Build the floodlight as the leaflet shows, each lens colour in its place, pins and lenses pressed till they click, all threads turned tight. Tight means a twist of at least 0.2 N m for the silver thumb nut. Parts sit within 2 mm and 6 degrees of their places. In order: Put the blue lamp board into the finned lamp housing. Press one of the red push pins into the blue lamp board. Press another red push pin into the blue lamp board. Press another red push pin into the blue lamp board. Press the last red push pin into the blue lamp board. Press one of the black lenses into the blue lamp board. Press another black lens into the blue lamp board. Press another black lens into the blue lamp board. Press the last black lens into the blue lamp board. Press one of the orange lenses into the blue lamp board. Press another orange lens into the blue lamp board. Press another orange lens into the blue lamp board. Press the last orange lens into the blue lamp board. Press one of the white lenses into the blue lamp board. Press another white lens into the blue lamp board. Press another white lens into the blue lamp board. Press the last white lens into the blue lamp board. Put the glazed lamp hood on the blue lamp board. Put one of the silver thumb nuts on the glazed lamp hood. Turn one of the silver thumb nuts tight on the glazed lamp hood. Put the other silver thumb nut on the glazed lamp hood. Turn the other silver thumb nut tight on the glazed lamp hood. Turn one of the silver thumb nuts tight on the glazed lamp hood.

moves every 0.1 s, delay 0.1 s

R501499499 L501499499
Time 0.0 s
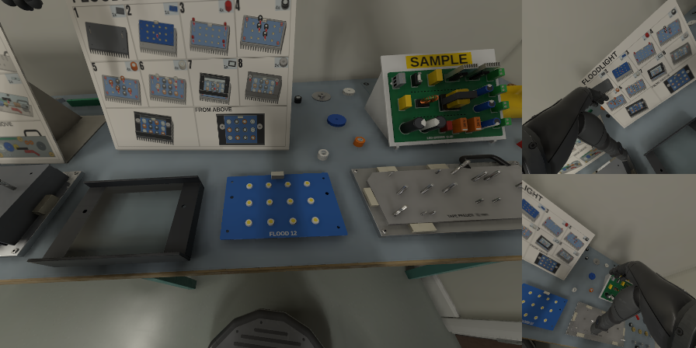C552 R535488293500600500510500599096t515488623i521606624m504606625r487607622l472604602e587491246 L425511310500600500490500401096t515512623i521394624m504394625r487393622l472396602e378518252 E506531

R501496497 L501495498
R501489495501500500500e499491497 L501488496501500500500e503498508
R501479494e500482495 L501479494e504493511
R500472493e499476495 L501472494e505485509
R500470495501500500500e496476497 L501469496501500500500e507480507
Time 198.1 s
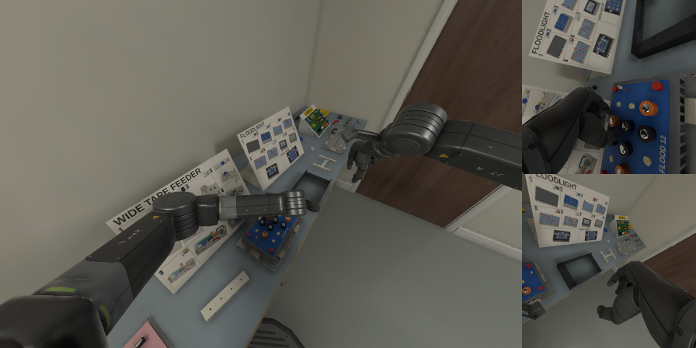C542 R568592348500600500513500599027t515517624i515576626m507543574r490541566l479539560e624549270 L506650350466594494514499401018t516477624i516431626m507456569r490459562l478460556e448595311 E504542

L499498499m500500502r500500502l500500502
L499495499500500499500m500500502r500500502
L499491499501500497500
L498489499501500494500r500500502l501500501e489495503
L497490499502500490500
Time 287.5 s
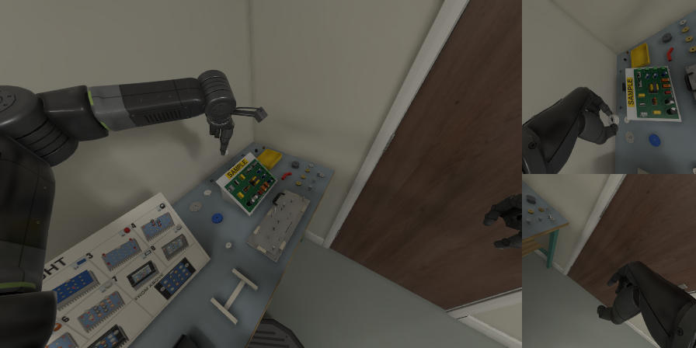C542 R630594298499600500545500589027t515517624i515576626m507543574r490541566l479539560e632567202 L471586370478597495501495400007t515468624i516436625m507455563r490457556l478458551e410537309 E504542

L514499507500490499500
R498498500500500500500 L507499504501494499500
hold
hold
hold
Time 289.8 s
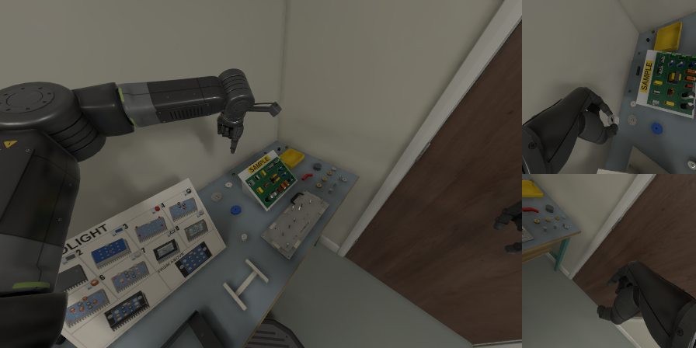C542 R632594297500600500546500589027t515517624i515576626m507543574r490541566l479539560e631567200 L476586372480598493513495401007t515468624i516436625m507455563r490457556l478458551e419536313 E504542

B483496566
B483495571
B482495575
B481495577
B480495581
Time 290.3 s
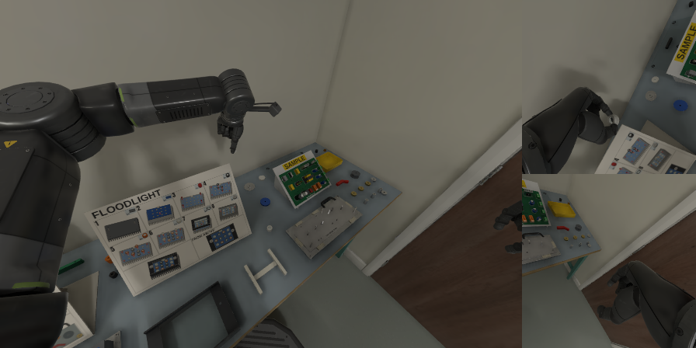C542 R633594297500600500546500589027t515517624i515576626m507543574r490541566l479539560e631567200 L476586372480598493513495401007t515468624i516436625m507455563r490457556l478458551e419536313 E504542

B479495584
B479495585
B478494588
B478494587
B478494588
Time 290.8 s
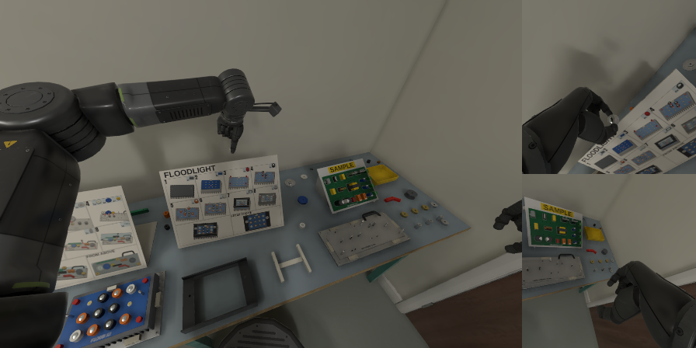C542 R633594297500600500546500589027t515517624i515576626m507543574r490541566l479539560e631567200 L476586372480598493513495401007t515468624i516436625m507455563r490457556l478458551e419536312 E504542

B478495587
B479495586
B479495584
B479494584
R499499500 B480495579
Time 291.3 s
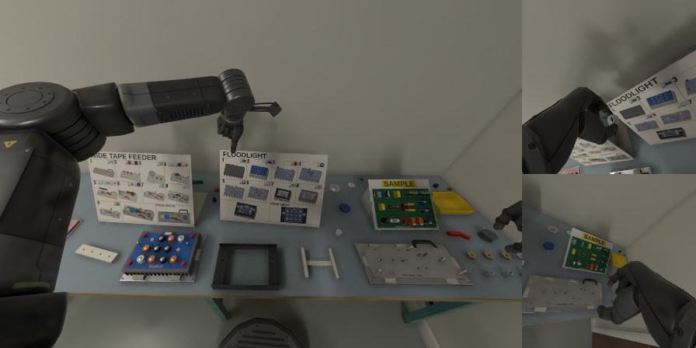C542 R632594297500600500546500589027t515517624i515576626m507543574r490541566l479539560e631567200 L476586372480598493513495401007t515468624i516436625m507455563r490457556l478458551e419536312 E504542

B481495576
B482495572
B483496569
B484496564
B485497559
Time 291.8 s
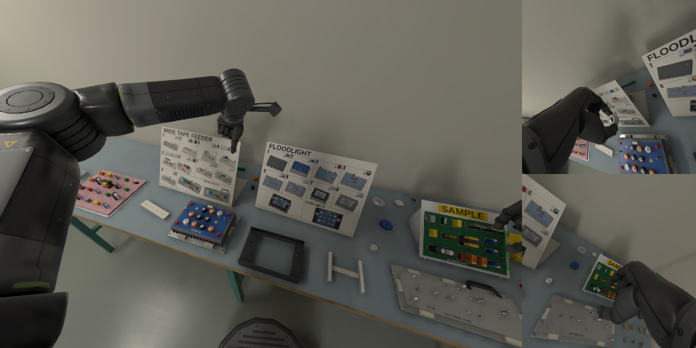C542 R632594297500600500546500589027t515517624i515576626m507543574r490541566l479539560e631567200 L476586372480598493513495401007t515468624i516436625m507455563r490457556l478458551e419536313 E504542

B487497554
B488497548
B489497542
B491498536
B493499529
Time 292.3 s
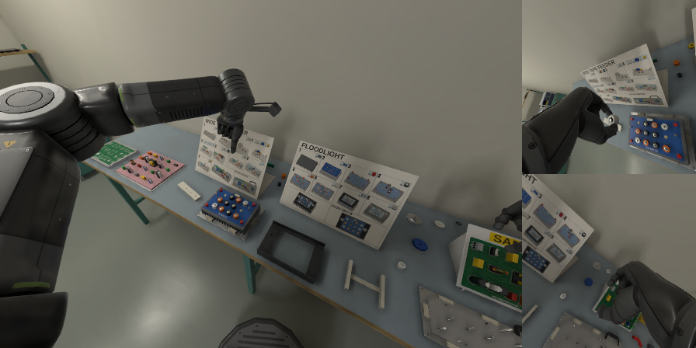C542 R632594297500600500546500589027t515517624i515576626m507543574r490541566l479539560e631567200 L476586372480598493513495401007t515468624i516436625m507455563r490457556l478458551e419536312 E504542

B495499522
B496499514
B498500507
hold
hold
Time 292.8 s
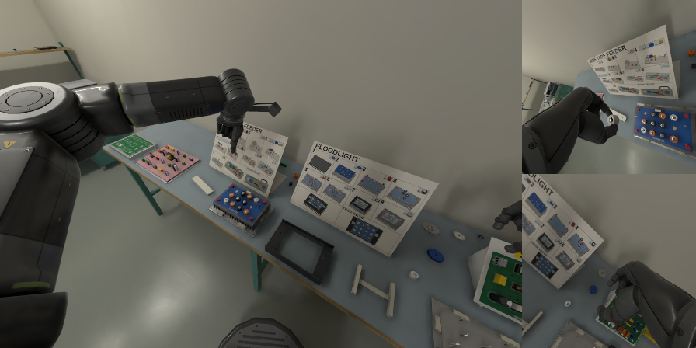C542 R632594297500600500546500589027t515517624i515576626m507543574r490541566l479539560e631567200 L476586372480598493513495401007t515468624i516436625m507455563r490457556l478458551e419536313 E504542

hold
R499501500 L499501500e500505501
R499505500e499493496 L499505500e499518504
R499511499e499490494 L499512499e499530505
R498517500e498495494 L498519500e499538506
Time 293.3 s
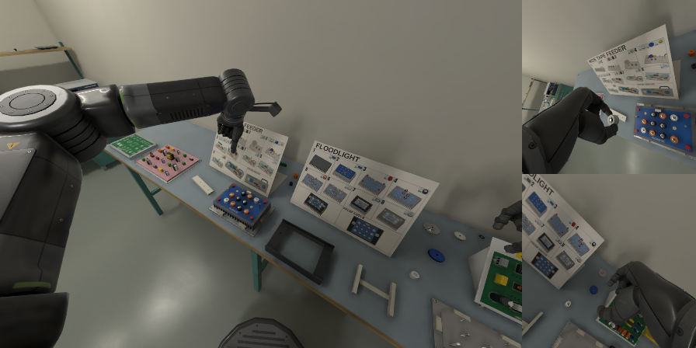C542 R632594297500600500546500589027t515517624i515576626m507543574r490541566l479539560e631566199 L476586372480598493513495401007t515468624i516436625m507455563r490457556l478458551e419539313 E504542

R498523500e498501496 L498525500e499541505
R499525500500500500500e497502496 L499526500e500541506
R499524500e497504497 L500525500e500537505
R499520500e497509498 L499522500e501534505
R499522500e497511499 L499523500e501535505
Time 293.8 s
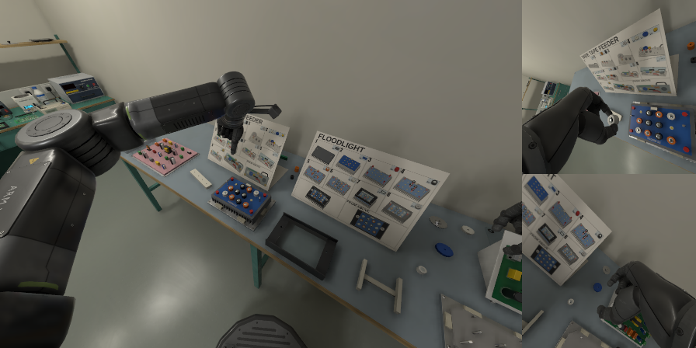C543 R632595295500600500546501589027t515517624i515576626m507543574r490541566l479539560e629555195 L476588371480598493513495401007t515468624i516436625m507455563r490457556l478458551e418548314 E504542

R499521500e497510499 L499522500499500500500e501533505
R499517500e497509500 L499517500e501527505
R499518500e497509500 L499518500e501528505
R499517500e497509500 L499518500e500527505
R499517500e496508500 L499518500e500526505
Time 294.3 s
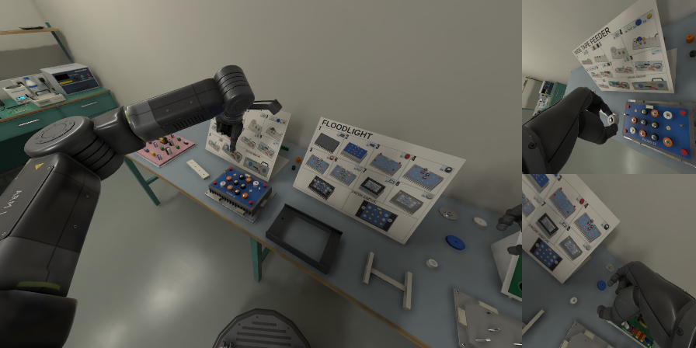C544 R632595292500600500546500589027t515517624i515576626m507543574r490541566l479539560e628549192 L476588367480598492513494401007t515468624i516436625m507455563r490457556l478458551e418553313 E504542

R499518500e496509501 L498519501e500528506
R499520500e495509501 L499521500e501532506
R499518500e495509501 L499520500e501531506
R499517500e495508501 L499518500e501529506
R499516500e494507501 L499517500e501528506
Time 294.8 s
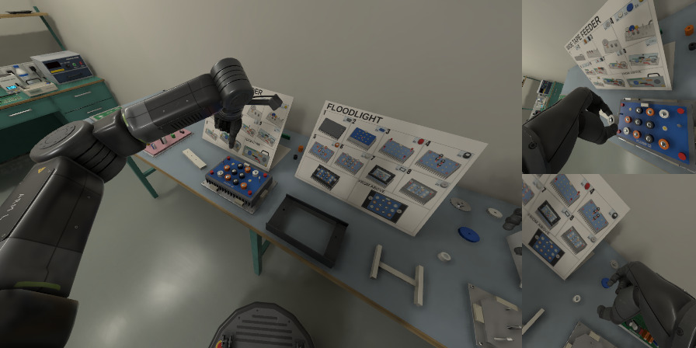C546 R632594287500600499546501589027t515517624i515576626m507543574r490541566l479539560e625542187 L476587363480598492513494401007t515468624i516436625m507455563r490457556l478458551e418557311 E504542

R499518500e493506501 L499519499t500490497e502531507
R499519499e492506501 L499519499e503533508
R499517499e490505501 L499516500e504534508
R499512499e489505500 L499511499e505532509
R499506499e490500500 L499505499501500500500e506525507
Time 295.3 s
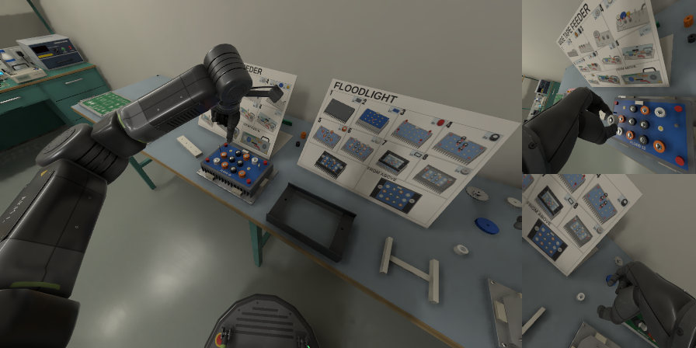C549 R631592281500600500546500589027t515517624i515576626m507543574r490541566l479539560e621533181 L475584357480598492513494401007t515468624i516436625m507455563r490457556l478458551e418561309 E504542

Re494496500 L499500499e505513503
hold
R499499499
hold
hold
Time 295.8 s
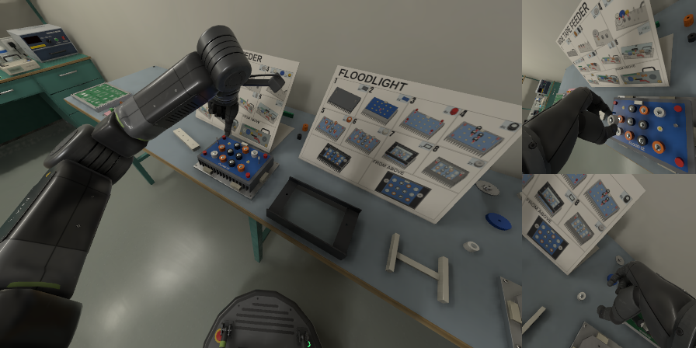C550 R631588278500600500546500589027t515517624i515576626m507543574r490541566l479539560e618528179 L475580354480598493513495401007t515468624i516436625m507455563r490457556l478458551e419563308 E504542

L496506510500498502500e499493500
L493512521501496503500e499485501
L491518528501495504500e502486501
L491522528501495504500e506496502
L493525521501496503500
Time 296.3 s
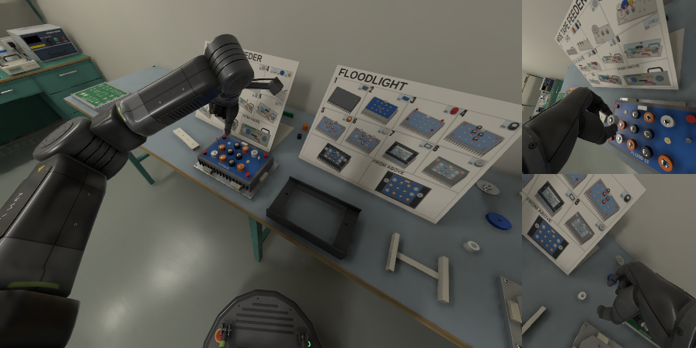C550 R631588278500600500546500589027t515517624i515576626m507543574r490541566l479539560e618528179 L473585361477597492518496402007t515468624i516436625m507455563r490457556l478458551e419559308 E504542

L495528513501497502500
L498525506
L499521502
L499513500500500500500
hold
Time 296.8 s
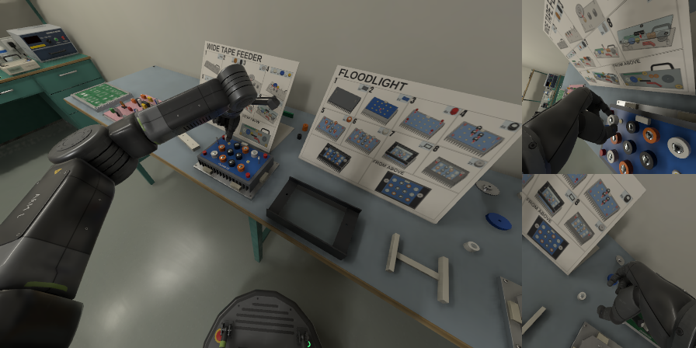C550 R631588278500600500546500589027t515517624i515576626m507543574r490541566l479539560e618528179 L471598367474596492522498403007t515468624i516436625m507455563r490457556l478458551e421564308 E504542

hold
hold
L500502498t503482494i503519493m500500501r500500501l501500501
L500505497t504472488i505529487
L500505498t505469487i506531486l500500501
L499504499
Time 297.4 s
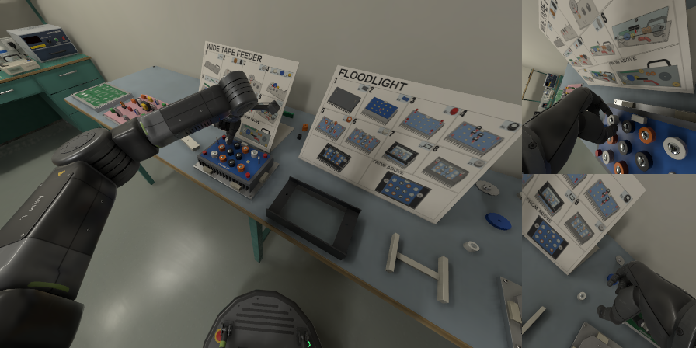C550 R631588278500600500546500589027t515517624i515576626m507543574r490541566l479539560e618528179 L471600367473596492522498403006t515467624i516437625m507455563r490457556l479458551e421565308 E504542

L499505500i506530486m500500499r499500499
L499507499t504469486l500500499
L499509499
L499512499
hold
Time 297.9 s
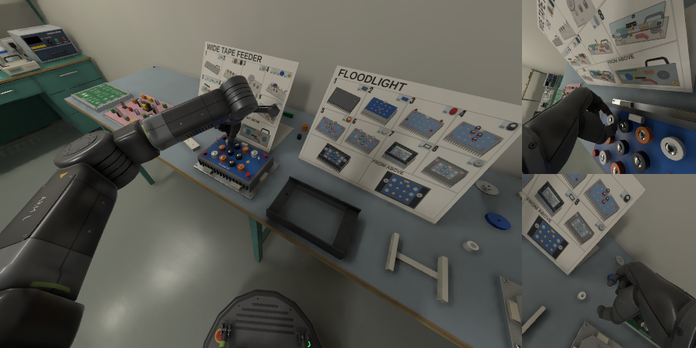C550 R631589279500600500546500589027t515517624i515576626m507543574r490541566l479539560e618528179 L471602367474596492522499403005t514466624i515437625m507455563r490457556l478458551e421566308 E504542

hold
L499507500
L499503500
L499500500
L499497500
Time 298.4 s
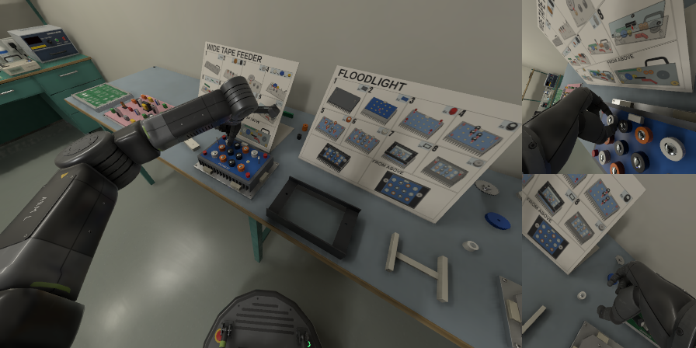C550 R631589278500600500546500589027t515517624i515576626m507543574r490541566l479539560e618528179 L471602367473596492523498403005t514466624i515437625m507455562r490457556l478458551e421566308 E504542

L499496499
hold
hold
hold
R494508505501499500500 L499498499t502483495i503516495
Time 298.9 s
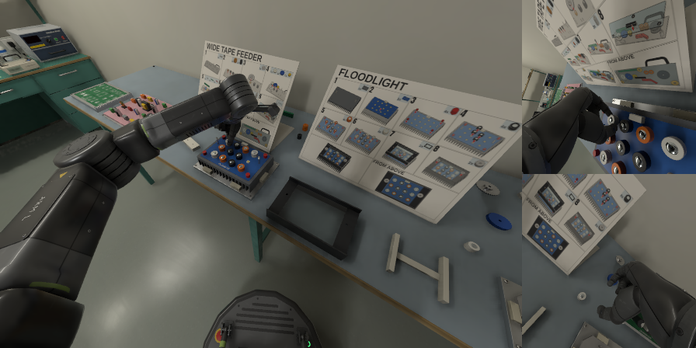C550 R631588278500600500546500589027t515517624i515576626m507543574r490541566l479539560e618528178 L471601367473596492522498403005t515467624i515437625m507455562r490457556l478458551e421566308 E504542

R488518510501498500500 Lt499500500i500501500
R487532511500497500500 Lt500501500i500499500
R491537508500497500500 L499496500t500502500i500499500
R494536504500497500500 L499492500i500499499
R497527501 L500487499t500502500i500498500e500490501
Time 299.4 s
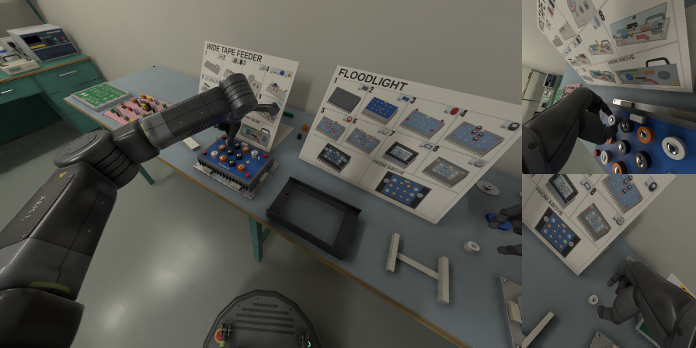C550 R627602283499600500542500591027t515517624i515576626m507543574r490541566l479539560e622530184 L471600367473596492522498403010t515469624i515435625m507455562r490457556l478458551e421566308 E504542

R498515499500499499500 L504481495499503499500t500510500i500492500m500501504r500500503l501501503
L509476490499506498500m500502507r500501504l500501503
R499499499 L517472484498509496500i500496500m499502507r500502507l501502506
L524472479498510496500m499500506l500501503
L524477480497509496500m499499505r500500504l500500503e507484502
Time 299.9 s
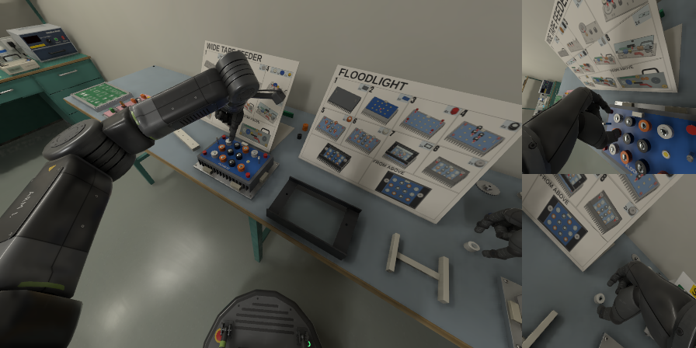C550 R627608283500600500541500591027t515517624i515576626m507543574r490541566l479539560e624532187 L477590362476597492513495401021t514479624i515427625m506458569r490459561l478460555e421561308 E504542

L519482484498506497500m500499504r500500502l500500502e505481501
L509490491499503498500r500500502e502487500
hold
L499500499r500500502l501500501
hold
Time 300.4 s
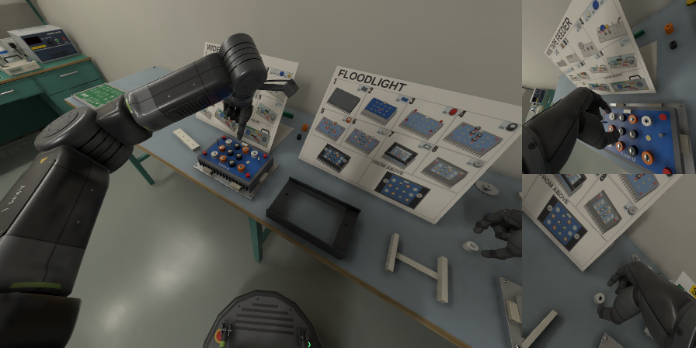C550 R627608283500600500541500591027t515517624i515576626m507543574r490541566l479539560e624533187 L483584357479597492505493400022t514479624i515428625m506457574r490459565l478460558e423555309 E504542

hold
Li500498501m500500501
Lt500507502i501491502m499499510
Lt500519502i503481502m498486535
Lt501528500i505476500m498463547l500501501
Lt501525497i505480498m499442538
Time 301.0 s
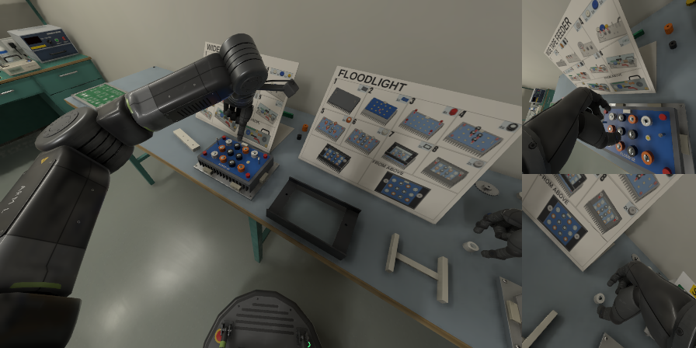C550 R627608283500600500541500591027t515517624i515576626m507543574r490541566l479539560e624533187 L483584357479597492505493400036t514487626i516417627m505456588r490459566l479460559e423555309 E504542

Li506486497m502456517
Lm502474502
Li502496499m502488499
hold
R500502499t500505500i500493499
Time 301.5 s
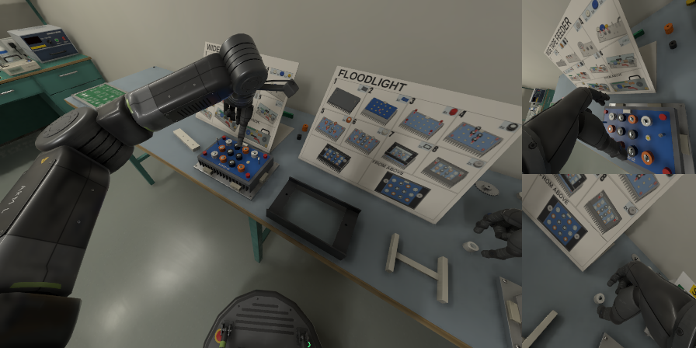C550 R627608283500600500541500591027t515517624i515576626m507543574r490541566l479539560e624533187 L483584357479597492505493400096t515512623i524395624m506397626r490459566l478461560e423555309 E504542

R501507498
R501511497t500505500i500494500
R500512498t500504500i500496500
R499511499t500504500i500495500
R499508500t500504500i500494500
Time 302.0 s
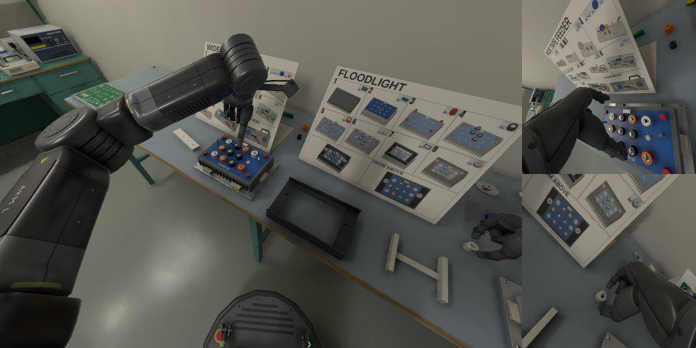C550 R627612282500600500541500591019t515523624i515569625m507543574r490541566l479539560e625533188 L483584357479597492505493400096t515512623i524395625m507393625r490459566l478461560e423555309 E504542

R499504500t500504500
Rt500504500i501495500
Rt500505500i501494500
Rt500505500
Rt500502499i500497499
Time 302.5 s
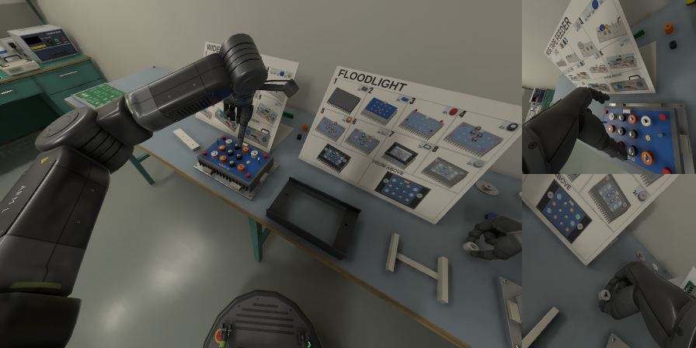C550 R627615283500600500541500591010t515528625i516562626m507543574r490541566l479539560e626534188 L483584357479597492505493400096t515512623i524395625m507393625r490459566l478461560e423555309 E504542

Rt501507498i501493497m500500499r500500498l500500499
R500498499t501511497i502489496m500500497r500500497l500500497
R500496499t501512497
R499492499t501512497m500500497r500500497l501500497
R498489499i501489497m500500497r500500497
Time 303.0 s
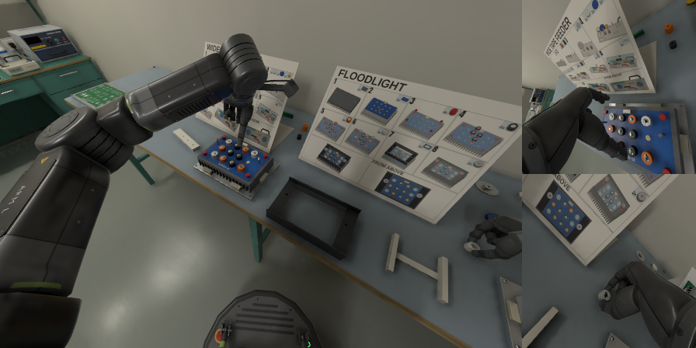C550 R627614282500600500541500591008t515529624i516561625m507544571r490541563l479539557e626534188 L483584357479597492506493400096t515512623i524395625m507393625r490459566l478461560e423555309 E504542

R498483500m500500497l501501498
R499476500500498500500m500500497r500500497l500500498e494494493
R494468503500497500500e494495493
R484462509500495500500m500500497r500500497l500500498
R473462515500494500500
